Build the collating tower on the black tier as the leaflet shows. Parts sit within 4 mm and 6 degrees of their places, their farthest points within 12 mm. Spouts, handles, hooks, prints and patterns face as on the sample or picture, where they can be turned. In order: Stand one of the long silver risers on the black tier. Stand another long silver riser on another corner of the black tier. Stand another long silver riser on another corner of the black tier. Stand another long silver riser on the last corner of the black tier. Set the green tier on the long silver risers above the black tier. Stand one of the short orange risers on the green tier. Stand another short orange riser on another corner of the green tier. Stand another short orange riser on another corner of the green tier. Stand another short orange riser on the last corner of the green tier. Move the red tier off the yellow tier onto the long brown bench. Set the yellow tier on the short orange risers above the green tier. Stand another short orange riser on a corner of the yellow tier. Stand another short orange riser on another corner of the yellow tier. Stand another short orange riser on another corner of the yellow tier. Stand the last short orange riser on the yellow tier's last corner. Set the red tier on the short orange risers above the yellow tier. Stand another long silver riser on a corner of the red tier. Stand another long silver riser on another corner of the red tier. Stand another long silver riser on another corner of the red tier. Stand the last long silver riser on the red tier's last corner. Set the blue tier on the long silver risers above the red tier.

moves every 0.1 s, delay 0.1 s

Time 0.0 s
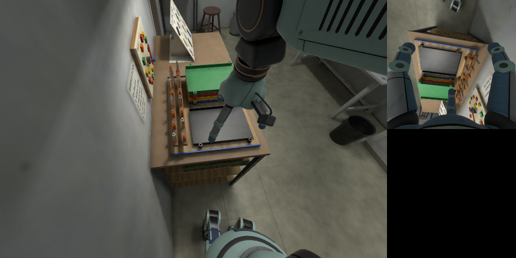C558 R526583303500600499403501524142t500418647i571541647m429541647e555505224 E514558

hold
E491499
E470496
E438491
E405487
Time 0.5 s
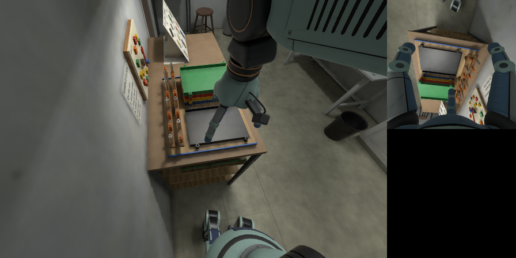C557 R517583306500600500401501514142t500418647i571541647m429541647e555505230 E508557

E378483
E359480
E351479
E357480
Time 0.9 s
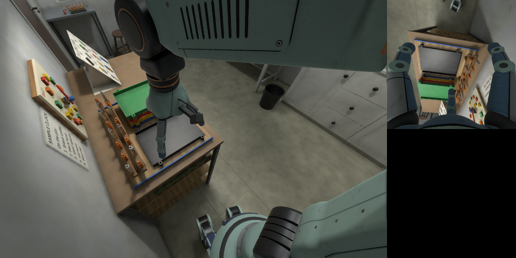C553 R473585302501600500409501458142t500418647i571541647m429541647e546507258 E475553

E374482
E401486
E436491
hold
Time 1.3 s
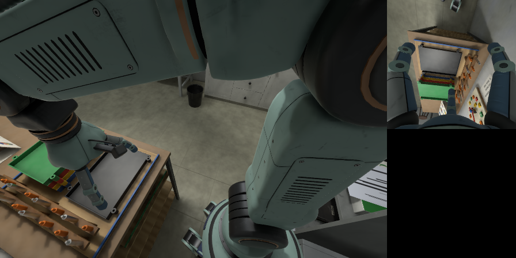C549 R442587281501600500438501422142t500418647i571541647m429541647e526509275 E448549

hold
hold
hold
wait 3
B500499501
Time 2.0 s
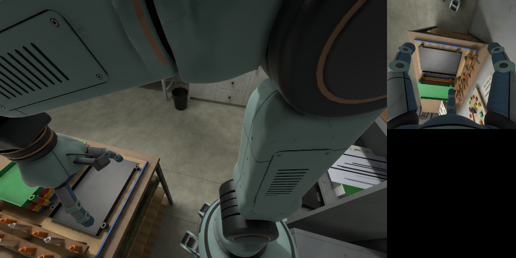C548 R439587278501600500442501419142t500418647i571541647m429541647e524509276 E446549

B501497503
B502494506
B503492509
B503489512
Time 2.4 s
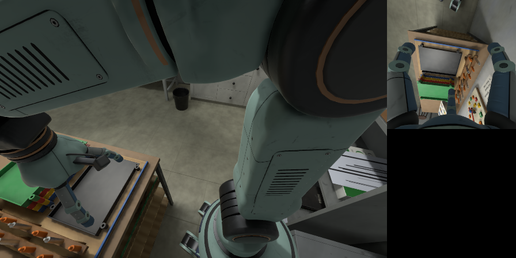C548 R439587278501600500442501419142t500418647i571541647m429541647e524509276 E446549

B504486515
B505484517
B506482520
B507479523
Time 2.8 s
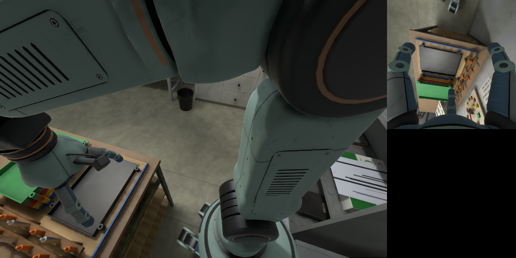C548 R439587278501600500442501419142t500418647i571541647m429541647e524509276 E446549

B507477525
B508475527
B509473530
B510471532
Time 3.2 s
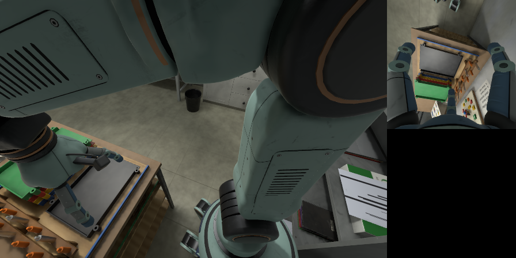C548 R439587278501600500442501419142t500418647i571541647m429541647e524509276 E446549

B510469534
B511467535
B511466537
B512465538
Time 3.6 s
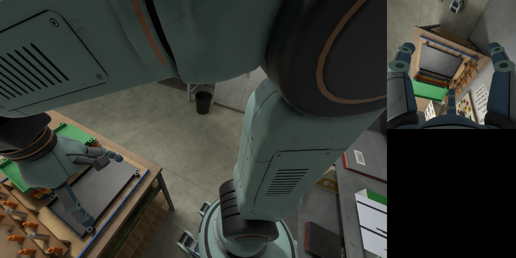C548 R439587278501600500442501419142t500418647i571541647m429541647e524509276 E446549

B512464540
B513463541
B513462542
B513461543
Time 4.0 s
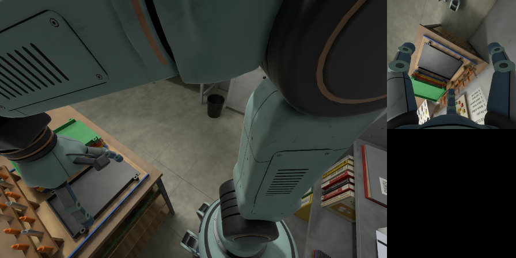C548 R439587278501600500442501419142t500418647i571541647m429541647e524509276 E446549

B513461543
B514460544
B514460544
B513460543
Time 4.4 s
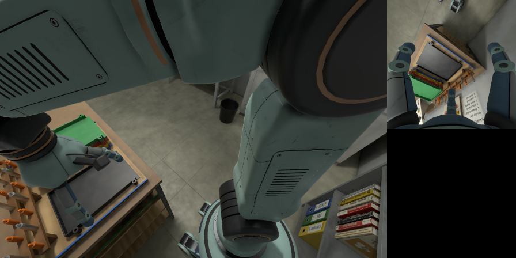C548 R439587278501600500442501419142t500418647i571541647m429541647e524509276 E446549

B513461542
B513461543
B513462543
B513462542
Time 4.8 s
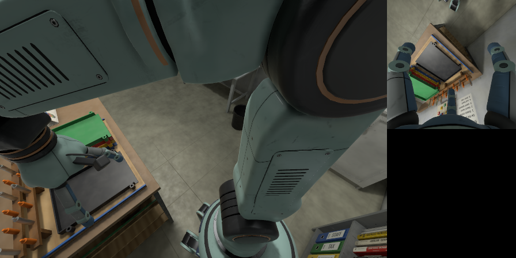C549 R439587278501600500442501419142t500418647i571541647m429541647e524509276 E446549

B513463540
B512464538
B511466537
B511468536
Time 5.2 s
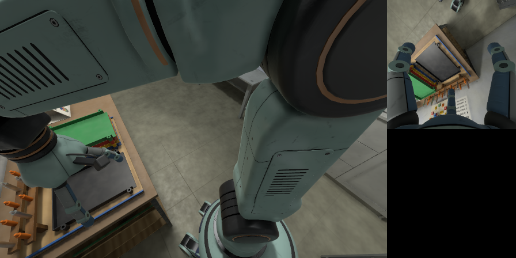C549 R439587278501600500442501419142t500418647i571541647m429541647e524509276 E446549

B510469535
B509471532
B509473529
B509474528
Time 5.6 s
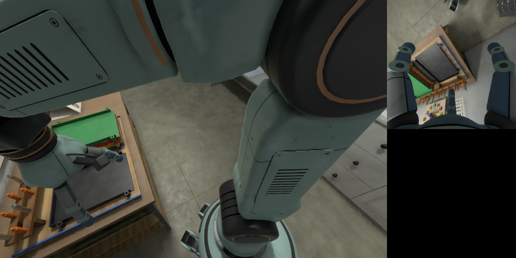C548 R439587278501600500442501419142t500418647i571541647m429541647e524509276 E446549

B508476525
B506479523
B506481521
B505484518
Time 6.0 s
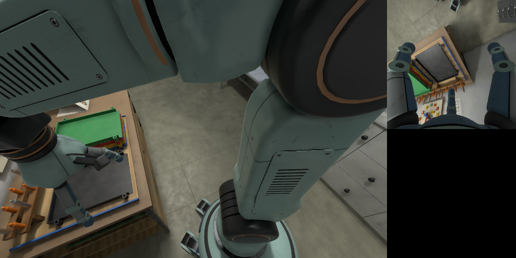C548 R439587278501600500442501419142t500418647i571541647m429541647e524509276 E446549

B504487514
B503489512
B503491509
B502494507
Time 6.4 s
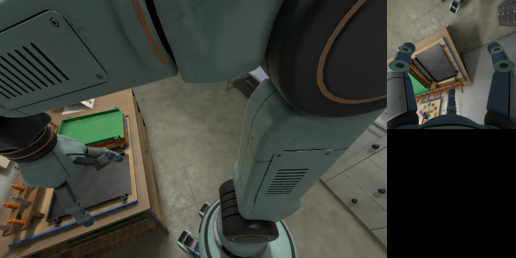C548 R439587278501600500442501419142t500418647i571541647m429541647e524509276 E446549

hold
B501499502
B502497503
B504494507
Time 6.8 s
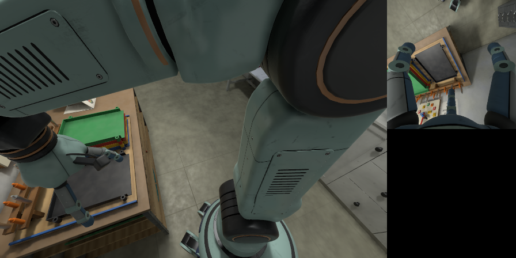C548 R439587279501600500442501419142t500418647i571541647m429541647e524509277 E446549

B507491511
B509488515
B512485519
B514482523
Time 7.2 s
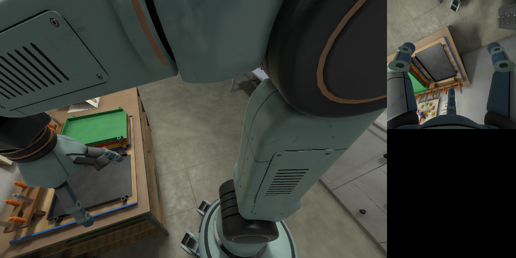C548 R439587278501600500442501419142t500418647i571541647m429541647e524509277 E446549

B516480527
B518478530
B521475533
B523472536
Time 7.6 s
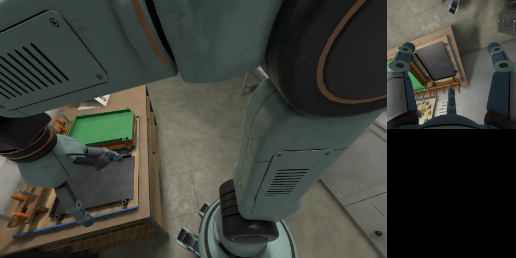C548 R439587279501600500442501419142t500418647i571541647m429541647e524509277 E446549

B524470539
B526469542
B527468544
B528466545
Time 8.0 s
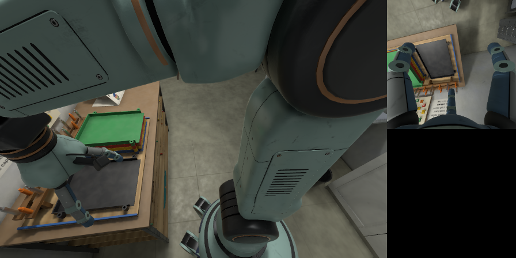C549 R439587278501600500442501419142t500418647i571541647m429541647e524509276 E446549

B530464547
B531464548
B531463550
B532462552
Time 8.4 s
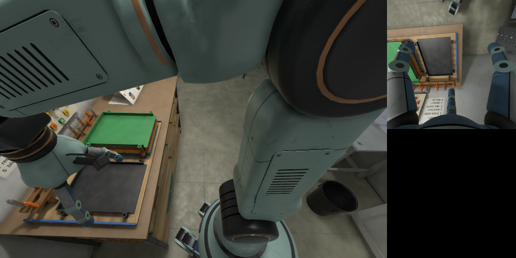C548 R439587278501600500442501419142t500418647i571541647m429541647e524509276 E446549

B532462551
B532462550
B532462550
B532462550
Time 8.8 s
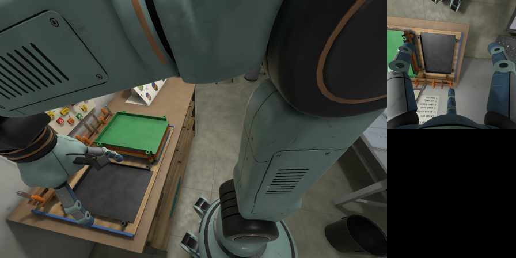C548 R439587278501600500442501419142t500418647i571541647m429541647e524509277 E446549

B531463549
B530465548
B529465547
B528466545
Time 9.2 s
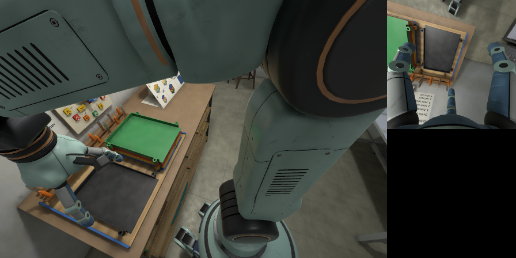C548 R439587278501600500442501419142t500418647i571541647m429541647e524509276 E446549

B527468543
B525470540
B523472538
B521474535
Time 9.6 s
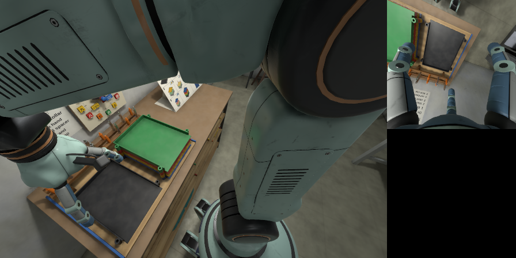C549 R439587278501600500442501419142t500418647i571541647m429541647e524509276 E446549

B519476531
B517478528
B515481524
B513484521
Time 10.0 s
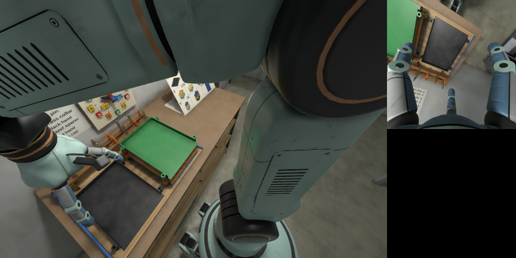C549 R439587278501600500442501419142t500418647i571541647m429541647e524509276 E446549

B511487517
B508490513
B506493510
B503496506
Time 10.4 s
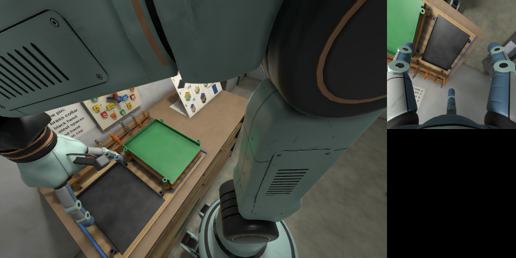C549 R439587278501600500442500419142t500418647i571541647m429541647e524509276 E446549

hold
hold
E501500
E514498
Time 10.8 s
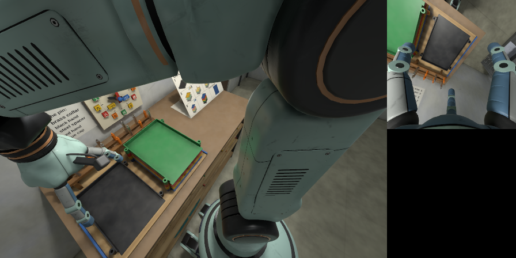C548 R439587278501600500442501419142t500418647i571541647m429541647e524509276 E446549

E541493
E575487
E606481
E624478
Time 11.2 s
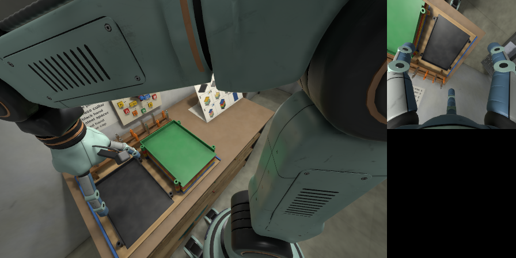C546 R454588292501600500423501436142t500418647i571541647m429541647e536510268 E460546

E626478
E611481
E580486
hold
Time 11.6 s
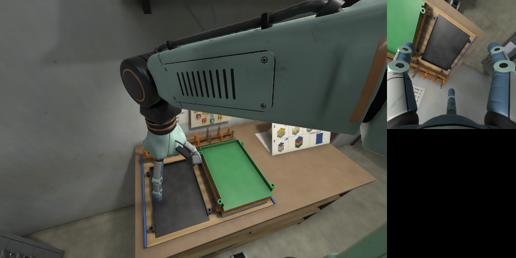C541 R491590304501600500402501480142t500418647i571541647m429541647e552512245 E488541

hold
hold
hold
hold
hold
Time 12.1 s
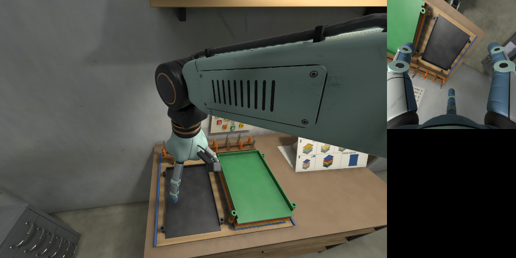C540 R496590304501600500401501487142t500418647i571541647m429541647e553512241 E492540

hold
R501496506500502500500t500511500i491495500m509495500
R503495515500504500500t500512500i490494500m510494500
R505505528500508500500t500511500i491495500m509495500
R507516540500512500500t500507499i491495499m509495499
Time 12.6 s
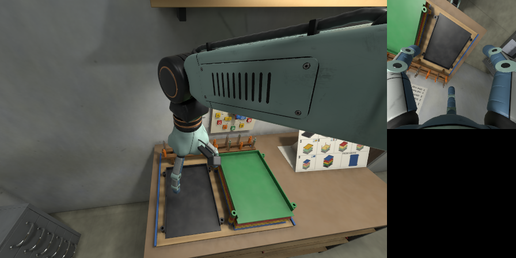C540 R497590311500600499400500493124t500430647i561535647m439535647e550513244 E492540

R508522546500514500500t500506500i491495500m509495500
R508523546501514500500t500505500i491495500m509495500
R509523546501514500500t500506500i490494500m510494500
R509522546501514500500t500507500i490494500m510494500
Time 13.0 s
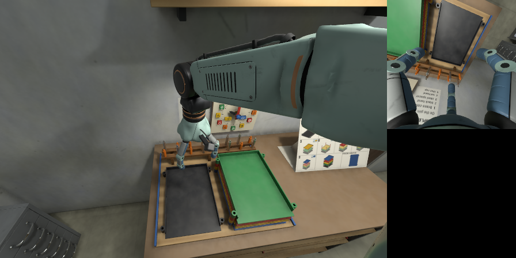C540 R501600330500600499401500514103t500437647i550529647m450529647e542516258 E492540

R508522546501514500500t500508500i490494500m510494500
R508523547501514500500t500508500i490494500m510494500
R508523546501513500500t500508500i490494500m510494500
R508523546501514500500t500508500i490494500m511494500
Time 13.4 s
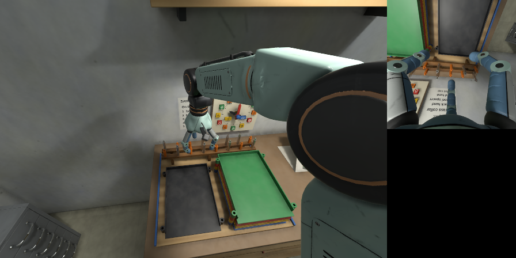C540 R505609350500600499406500534078t500447647i538522647m462522647e537524274 E492540

R508523546501514500500t500508500i489494500m511494500
R509523547501514500500t500511500i489494500m511494500
R509523547501514500500t500512500i495497500m505497500
R508522546501514500500t500512500i496497500m504498500
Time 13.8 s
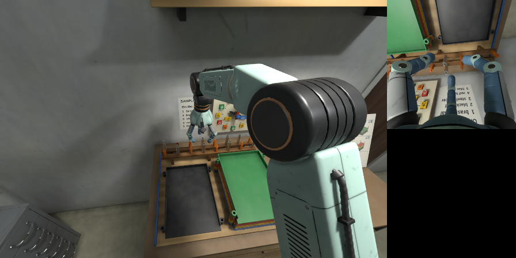C540 R508619370500600499415500553051t500460647i527515647m474515647e534536291 E492540

R507522544501514500500t500512500
R507521541501512500500t500507498i488493496m512493496
R505520530501509500500t500504500i499500500m501499500
R503516516501505500500t500502500
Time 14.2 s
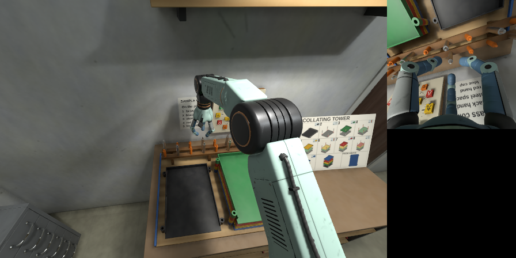C540 R511628387500600499426501567034t500471646i520511645m480511645e533552305 E492540

R501509506
hold
hold
hold
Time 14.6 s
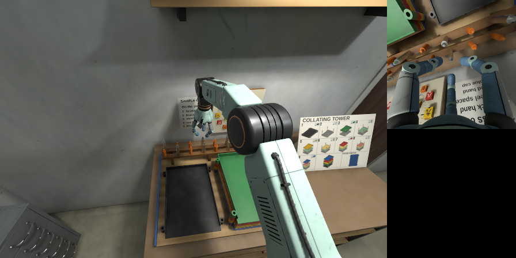C540 R512631389500600500427500568040t500472646i524514647m476514647e533554306 E492540

hold
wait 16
R501508501t500505500i495497500m505497500
R503516502
R503524502t500505500i495497500m505497500
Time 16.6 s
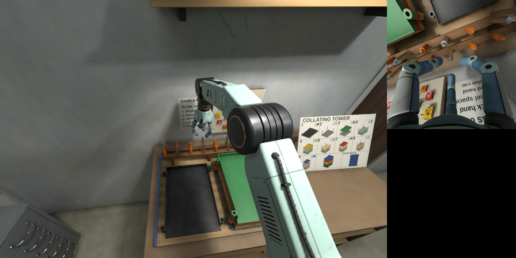C540 R512633389500600500427500568035t500475646i522513647m478513647e533554307 E492540

R502528502i498499499m501499499
R501524501t500507498i491495496m509495496
R500517500t500502500i498499500m502499500
R500510500t500505498i492495497m508496497
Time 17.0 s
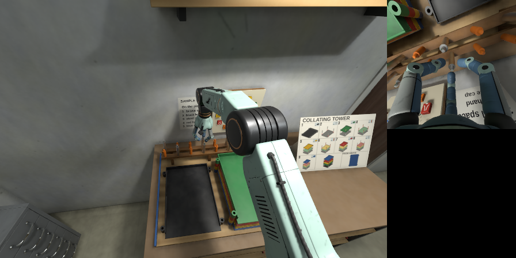C540 R513643390500600500427500568021t500481646i516509645m484509645e533558309 E492540

Rt500498501i502501501m498501501
Rt500499501i503501501m497502501
hold
Rt500504500i498499501m502499501
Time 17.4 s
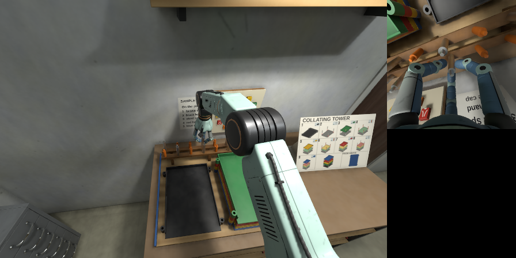C540 R513645390500600500427500568022t500480646i516509646m484509646e533558309 E492540

Rt500505500m503498501
Rt500505500m504498500
Rt500504500i496498500m504497500
Rt500504500i496498500m505497500
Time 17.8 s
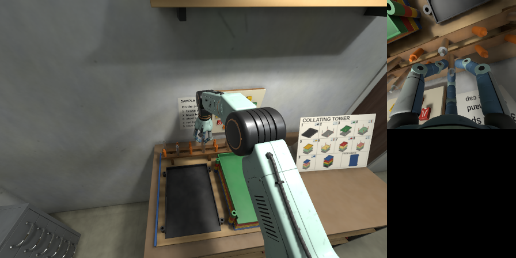C540 R513645390500600500427500568015t500485646i514508646m487508647e533558309 E492540

Rt500505500i496498500
Rt500506497i492496495m508496495
Rt500517489i478487484m522487483
Rt500527480i467480470m533481469
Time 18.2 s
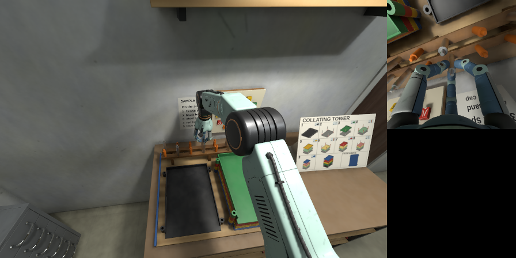C540 R513645390500600500427500568010t500488647i512507647m489507647e533558309 E492540

Rt500529479i465480467m535480467
R500498500t500528480i466480468
R500488500
R500476499
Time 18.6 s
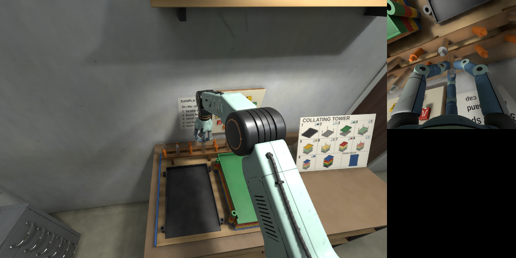C540 R513644390500600500427500568008t500489645i511506645m490506645e533557308 E492540

R501462497
R501452493500501500500
R503452483
R505460471500502500500
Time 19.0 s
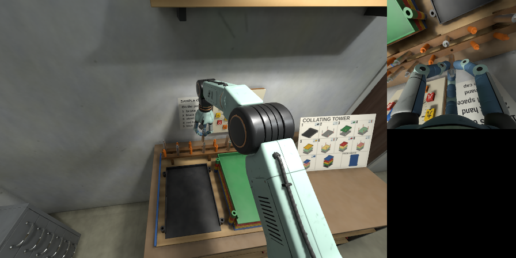C540 R513627387500600500428500569008t500489645i511506645m490506645e534548302 E492540

R507479458
R509497449499503499500
R510509447499503499500
R510514448499503500500
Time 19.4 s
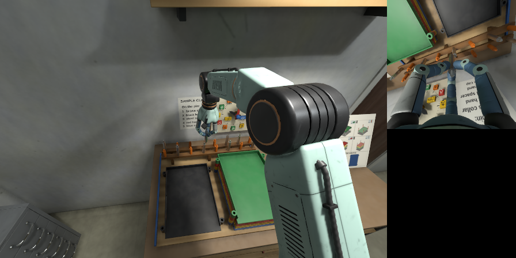C540 R516620369500600501430500571008t500489645i511506645m490506645e538531286 E492540

R509517448499503500500
R509518449499503500500
R509518449499503500500
R510519448499503500500
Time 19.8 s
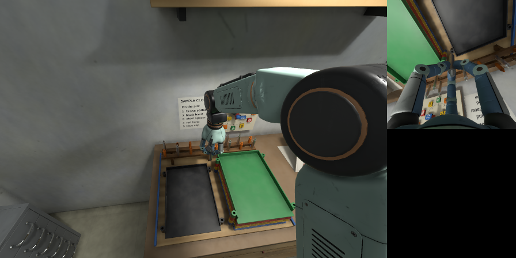C540 R520627346500600501433500574008t500489645i511506645m490506645e542522271 E492540

R510519448499503500500
R509518449499503500500
R509518449499503500500
R509518449499503500500
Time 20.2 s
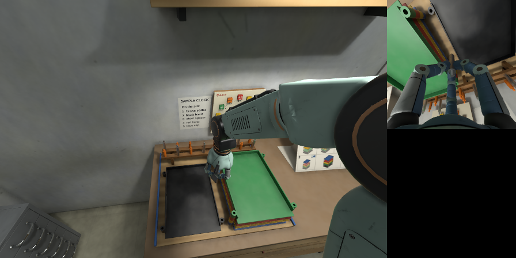C540 R525636323500600500437500577008t500489645i511506645m490506645e545516259 E492540

R509518450
R509517453499502500500
R507517465
R503515480500501500500
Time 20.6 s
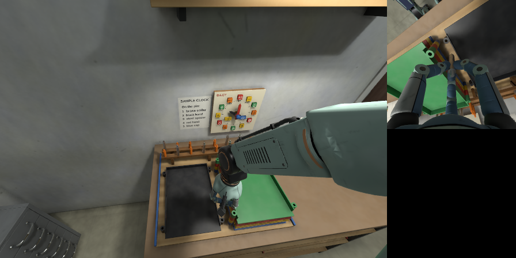C540 R528643303500600500439500580008t500489645i511506645m490506645e548514251 E492540

R501509492
R500503498
hold
hold
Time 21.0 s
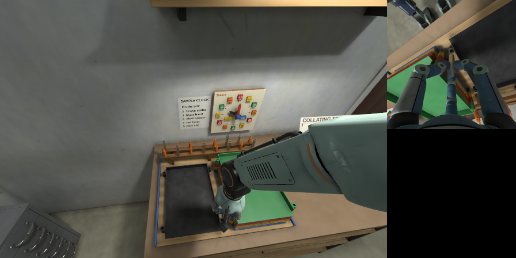C540 R529647299500600500440500580008t500489645i511506645m490506645e547514251 E492540

hold
R501507500
R501514499500500501500
R501517499
R500515499501500501500
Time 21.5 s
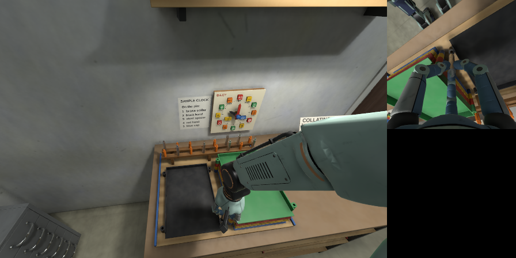C540 R529651299499600500440499580008t500489645i511506645m490506645e546515255 E492540

R500513499
R500511500
R500510500
R500511500
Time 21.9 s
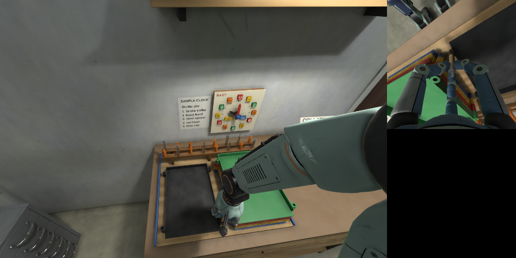C540 R529656299498600501440498580007t500489645i511506645m490506645e544517260 E492540

hold
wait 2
R500505500t500514492i481489487m519488487
R500503500t500500501i499500500m501500500
R500502500t500498500i501501500m499501500
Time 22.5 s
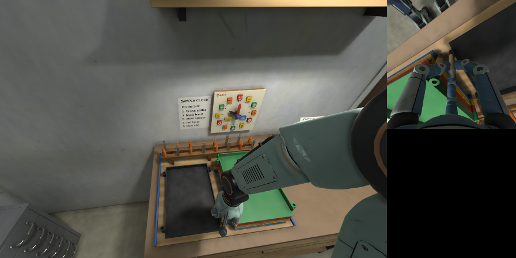C540 R529656299498600501440498580009t500489645i511507645m489507646e544517260 E492540

R500499500t500496500i503502500m497502500
R500490500t500491500i507504500m492504500
R500479500t500489500i509504500m491505500
R500466502t500492501i506503501m493503501
